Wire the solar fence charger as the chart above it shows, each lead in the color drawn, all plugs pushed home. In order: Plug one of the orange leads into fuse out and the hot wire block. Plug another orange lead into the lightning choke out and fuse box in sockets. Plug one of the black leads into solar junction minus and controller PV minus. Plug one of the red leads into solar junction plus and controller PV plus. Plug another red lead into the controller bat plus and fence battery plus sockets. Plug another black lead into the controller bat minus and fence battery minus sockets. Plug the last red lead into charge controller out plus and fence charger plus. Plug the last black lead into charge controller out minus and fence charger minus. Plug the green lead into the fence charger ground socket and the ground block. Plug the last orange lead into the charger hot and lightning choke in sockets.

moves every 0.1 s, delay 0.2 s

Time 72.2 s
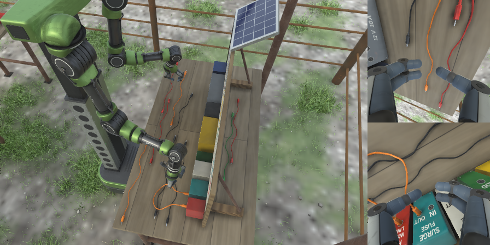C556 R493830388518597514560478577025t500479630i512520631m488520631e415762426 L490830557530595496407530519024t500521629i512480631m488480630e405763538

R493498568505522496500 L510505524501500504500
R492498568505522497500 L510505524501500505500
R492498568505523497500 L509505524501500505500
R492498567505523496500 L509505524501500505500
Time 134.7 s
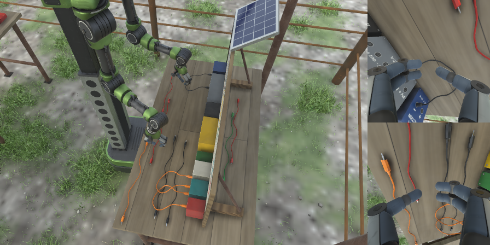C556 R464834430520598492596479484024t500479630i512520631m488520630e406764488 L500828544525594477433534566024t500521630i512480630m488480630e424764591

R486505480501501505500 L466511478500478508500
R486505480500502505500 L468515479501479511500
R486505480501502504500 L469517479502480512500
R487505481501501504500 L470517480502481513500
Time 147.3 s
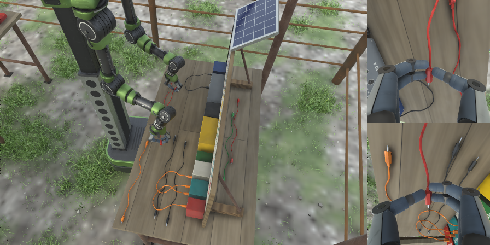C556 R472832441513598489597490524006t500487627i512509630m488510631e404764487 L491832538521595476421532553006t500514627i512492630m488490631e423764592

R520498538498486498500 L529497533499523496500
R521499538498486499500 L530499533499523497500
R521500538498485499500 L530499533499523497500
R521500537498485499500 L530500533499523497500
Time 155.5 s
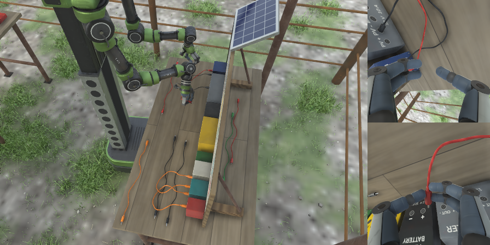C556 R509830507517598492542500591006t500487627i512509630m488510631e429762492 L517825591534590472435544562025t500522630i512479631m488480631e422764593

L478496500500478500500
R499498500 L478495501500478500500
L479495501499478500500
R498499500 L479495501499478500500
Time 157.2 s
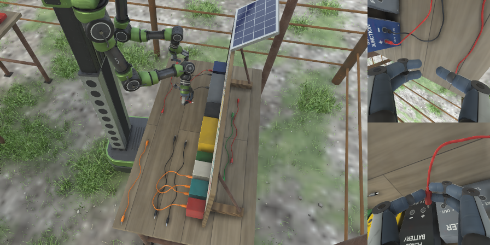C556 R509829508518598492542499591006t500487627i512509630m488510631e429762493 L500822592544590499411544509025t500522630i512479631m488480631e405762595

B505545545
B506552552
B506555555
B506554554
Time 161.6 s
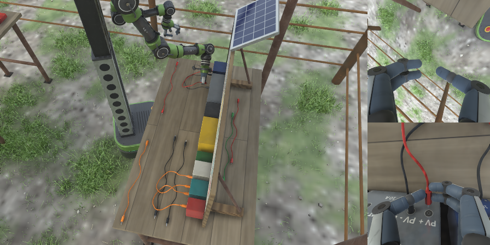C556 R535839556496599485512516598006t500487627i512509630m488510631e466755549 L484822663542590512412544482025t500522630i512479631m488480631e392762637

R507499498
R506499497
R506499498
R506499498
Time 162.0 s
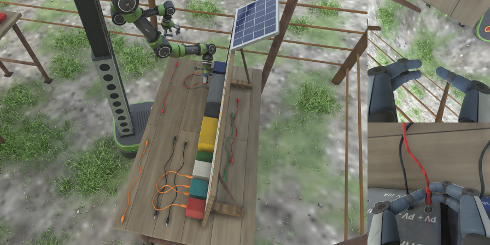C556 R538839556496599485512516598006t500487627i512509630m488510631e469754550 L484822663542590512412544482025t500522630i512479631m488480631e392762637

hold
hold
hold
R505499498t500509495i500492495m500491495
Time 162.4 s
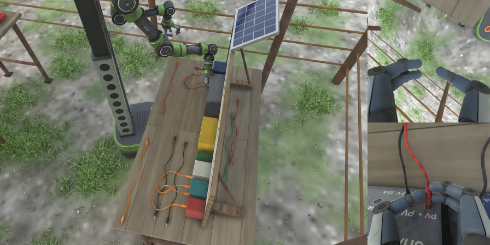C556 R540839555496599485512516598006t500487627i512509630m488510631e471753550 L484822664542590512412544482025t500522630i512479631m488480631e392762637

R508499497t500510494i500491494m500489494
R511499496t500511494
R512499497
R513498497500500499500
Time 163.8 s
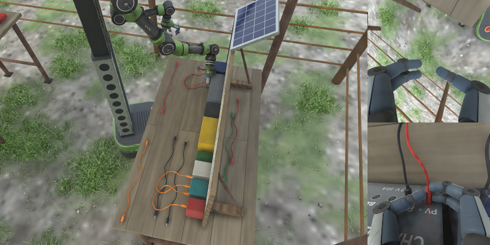C556 R542839555497599484512516598006t500487627i512509630m488511631e474752551 L482822665542590512412543482025t500522630i512479631m488480631e392762637

R499500499500500501500t500491503i500511501m500509500 L485501516501499504500
R497497500i500506501m500505500 L483501516501499503500
R492486504500501500500t500499500i500502500 L483501516501499503500
R487475507502502499500 L484500517501500503500
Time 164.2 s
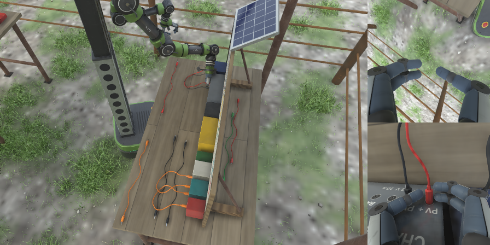C556 R543840554496599484512516598024t500479629i512520631m488520631e473752550 L478822670538592513410540482025t500522630i512479631m488480631e392762635

R479473512505506496500 L485500517501500503500
R472480514509510493500 L485500517501500503500
R468489515511513490500 L485501516502499504500
R467494515512515490500 L485501516
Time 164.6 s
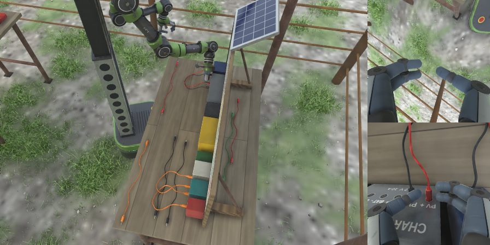C556 R536832558500599489519510598025t500479629i512520631m488520630e463757547 L472823677534593513409536482025t500522630i512479631m488480631e392762633

R467497516513515489500 L485501517501499503500
R467497516513515490500 L485501517501500503500
R465497517513516491500 L485501517501500504500
R464497517513517492500 L484501516501500504500
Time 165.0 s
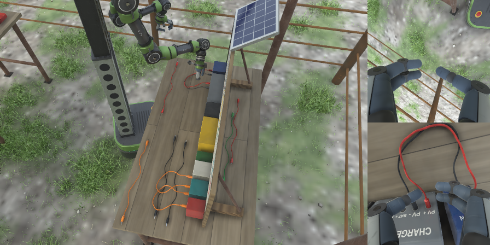C556 R525830564512599504536492593025t500479629i512520631m488520630e447762541 L467823683531594515407533482025t500522630i512479631m488480631e393762632

R462497518513518493500 L485501516501499504500
R462497518513518494500 L485501516501499503500
R462497519513518495500 L485500517501499503500
R461497520512518497500 L484500517502500503500
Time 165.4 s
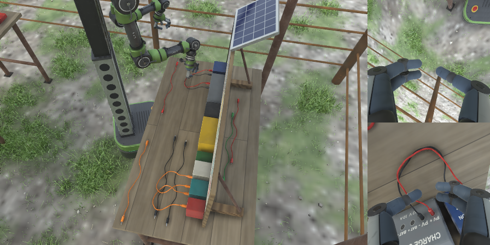C556 R514829569522597514551477583025t500479629i512520631m488520630e434764535 L462824688527595515406530482025t500522630i512479631m488480631e394762631

R460497521511519500500 L485501517502500504500
R459496521510520503500 L485501516501500504500
R458496522509520505500 L485501516501499504500
R458496523508520506500 L485501517501499503500
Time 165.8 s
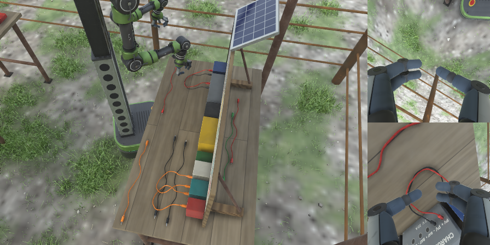C556 R499828577529593521569464562025t500479629i512520631m488520630e424763528 L456824695523596517405526482025t500522630i512479631m488480631e396762631

R459497523507520508500 L485501517501500503500
R459497522506519510500 L485501517501500503500
R460497522505519511500 L485501516501500504500
R461497521503518512500 L485501516501499504500
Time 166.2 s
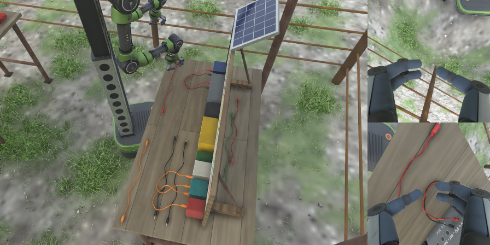C556 R486827584527594522583465543025t500479629i512520631m488520630e420763523 L451825700519597517404523482025t500522630i512479631m488480631e398763631

R467497518503516510500 L487500513501499503500
R475497514502512508500 L490500511
R484498509502508505500 L494500506501500501500
R491499505 L496500503
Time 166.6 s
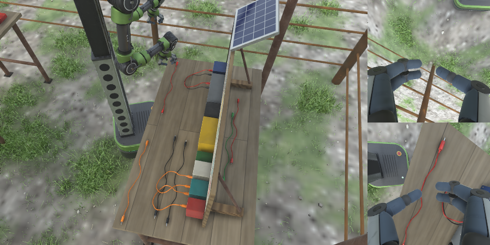C556 R472826592520596520595476521025t500479629i512520631m488520630e419762521 L446825705515597518404519481025t500522630i512479631m488480631e400763632

hold
hold
R499500499500500501500
hold
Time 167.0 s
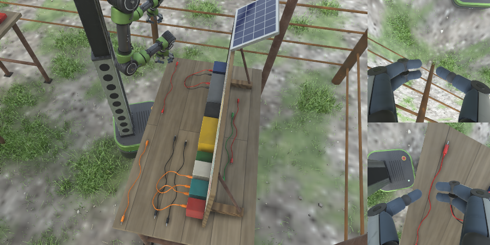C556 R470825593518596520596478518025t500479629i512520631m488520630e419762520 L445825706515597519403518481025t500522630i512479631m488480631e400763632

hold
R500500500 B500499499
B499493492
B497481478
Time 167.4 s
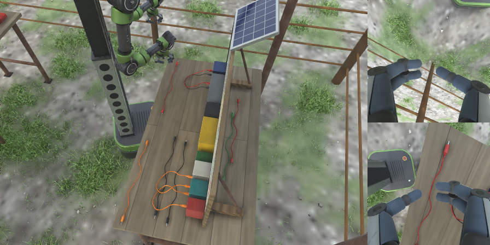C556 R470825593517596520596479518025t500479629i512520631m488520630e420762521 L445825706515597519403518481025t500522630i512479631m488480631e400763632

B495467463
B493455449
B492446439
B490441433
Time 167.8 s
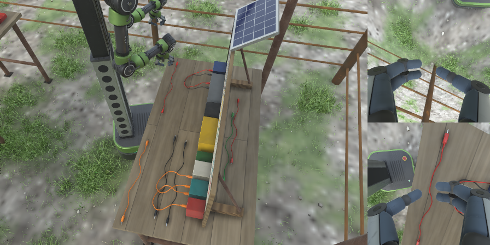C556 R471826574519597518597479508025t500479629i512520631m488520630e413762506 L458826690517597517402518491025t500522630i512479631m488480631e405763618

B490440432
L498500503 B490443434
B491449440
B492457450
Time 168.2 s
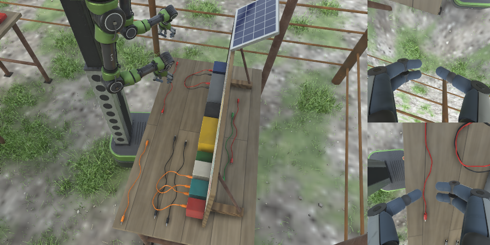C556 R468826532522596514597479488025t500479629i512520631m488520630e398762479 L478825648520597514402518511025t500522630i512479631m488480631e413763591

B495469464
B498482480
B501492493
B508490500
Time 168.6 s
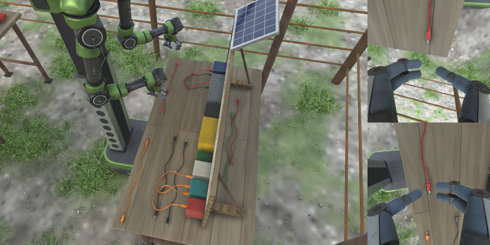C556 R462825511524596512595479477025t500479629i512520631m488520630e387762466 L485825625521597512404518522025t500522630i512479631m488480631e414763575

B514484501
B515482500
B508489500
hold
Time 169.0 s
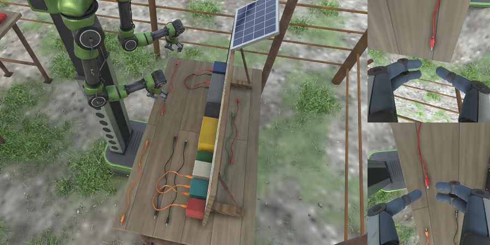C556 R465825508524596511595479477025t500479629i512520631m488520630e390762460 L488826622521597510404519522025t500522630i512479631m488480631e418763569

hold
hold
hold
hold
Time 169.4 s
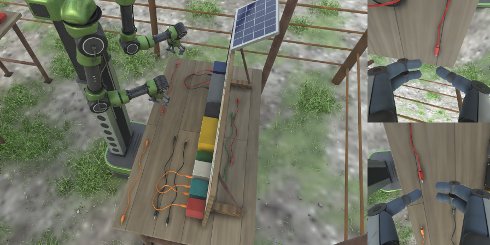C556 R466826503524596512595479477025t500479629i512520631m488520630e391762458 L489825617521597512404518522025t500522630i512479631m488480631e418763568

hold
hold
hold
hold
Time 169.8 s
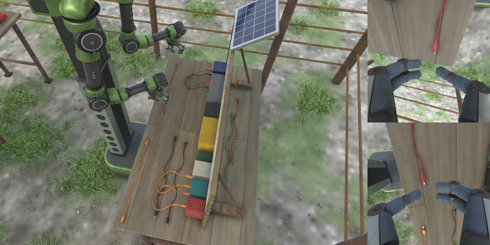C556 R466826505524596511595479477025t500479629i512520631m488520630e391762459 L489826619521597511404518522025t500522630i512479631m488480631e418763568

hold
hold
hold
R501516500497500505500 L500516501496500506500
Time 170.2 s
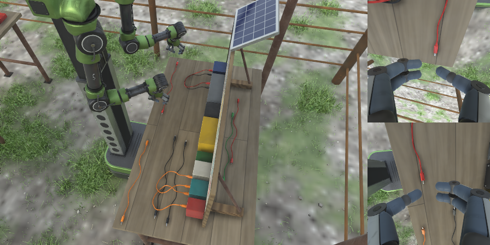C556 R466825504524596511595479477025t500479629i512520631m488520630e391762459 L489825618521597511404518522025t500522630i512479631m488480631e418763568

R502530501494499510500 L499531502492499512500
R502536502493499512500 L499536503491499514500
R502529502494499511500 L500530504492499512500
R501518502496500507500 L499519503495499508500
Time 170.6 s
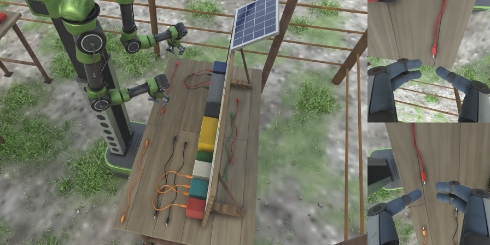C556 R466832504517598507596485479025t500479629i512520631m488520630e397763461 L488832618513599506403512520025t500522630i512479631m488480631e425764572

R499509501 L498509501497500504500
R498503500499500501500
hold
L499499499
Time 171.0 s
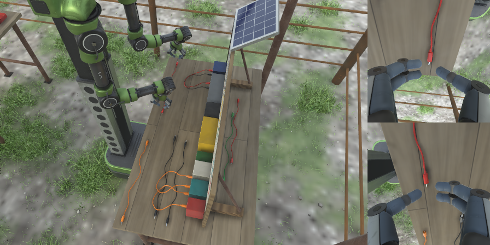C556 R467839505509600502597491479025t500479629i512520631m488520630e402764464 L488839619504600499402504519025t500522630i512479631m488480631e430764574

R499500499
hold
hold
hold
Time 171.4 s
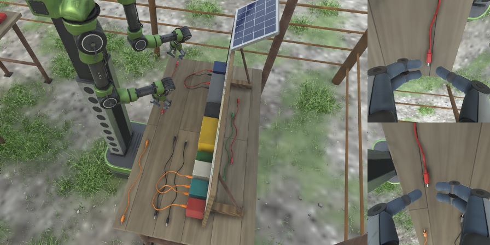C556 R466839505509600502598492480025t500479629i512520631m488520630e402764464 L488839619504600499402504520025t500522630i512479631m488480631e430764574

hold
hold
hold
R499500499
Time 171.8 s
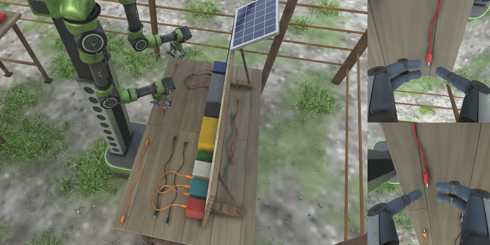C556 R466839505509600502598492480025t500479629i512520631m488520630e402764464 L488839619504600499402504520025t500522630i512479631m488480631e430764575

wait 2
R499513503499500502500 L498513498
R500525507498500503500 L497526496
R501533510498500504500 L497534495
R501533509498500503500 L498533496
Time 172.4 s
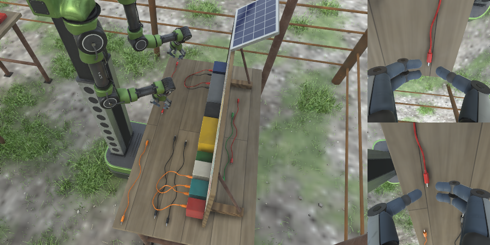C556 R466841505508600502598493480025t500479629i512520631m488520630e405764465 L488841619504600499402504520025t500522630i512479631m488480631e431764575

R500528506499500502500 L499527497
R499522503 L498521498
R498515501 L498515499
R499510500 L498510499
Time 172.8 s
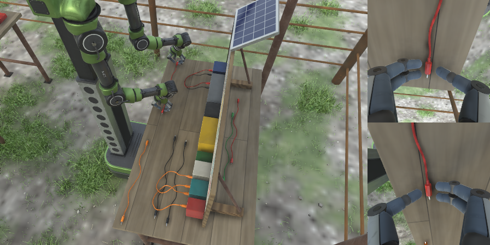C556 R467853508504600499598496480025t500479629i512520631m488520630e411764468 L488853618504600499402504520025t500522630i512479631m488480631e433764576

R499506500 L499506499
R500505499500500500500t500499501
Rt500498502 L501505499
R501504499t500498503 Lt500502503
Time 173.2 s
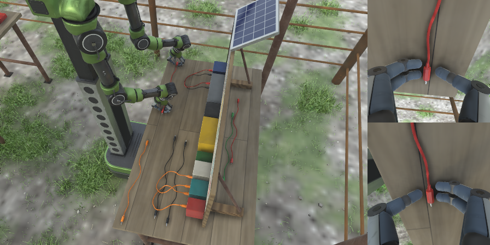C556 R466855508504600499598496480023t500481627i512520631m488520630e412763469 L487855618504600500402504520023t500520628i512479631m488480631e434763577

Rt500497504 L501504499
hold
Lt500503504
Rt500501503i500496500m500496500 Lt500499503i500504500m500504500
Rt500503502i500495500m500495500 Lt500498502i500505500m500505500
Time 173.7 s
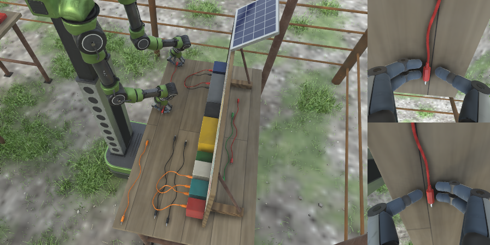C556 R466855508503600499598497480023t500480628i512520631m488520630e412763469 L487855618503600500402503520023t500520628i512480631m488480631e434764577

Ri500495500m500495500 Lt500497502i500505500m500505500
Rt500503502i500495500m500495500 Lt500497502i500505500m500505500
Rt500503502i500495500m500495500 Lt500497502i500505500m500505500
Ri500495500m500495500 Lt500497502i500505500m500505500
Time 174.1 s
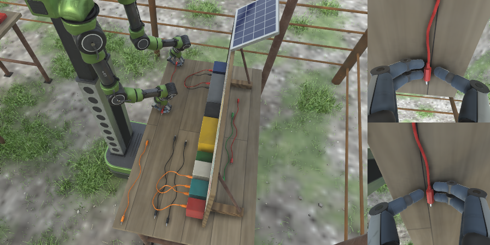C556 R466855508503600499598497480015t500484628i512515631m488515631e412764469 L487855618503600500402504520015t500517628i512485631m488485631e434764577

Rt500503502i500495500m500495500 Lt500497502i500505500m500505500
Rt500497502i500495500m500501500 Lt500502502i500505500m500501500
Rt500498501i500500499m500499499 Lt500502501i500501499
Rt500503499i500496498m500495498 Lt500497499i500504498m500505498
